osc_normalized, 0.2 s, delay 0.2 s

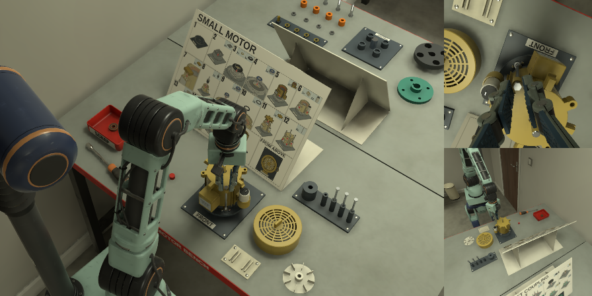R 424 96 179, 0 0 -100, -65 76 0, 16. Base. Camera -235 -498 1458, 45 42 -78, 69 -72 1

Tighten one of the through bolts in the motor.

[0.004, -0.003, 0.000, -0.001, 0.000, 0.682, 0.77, 0.000, 0.000, 0.000]
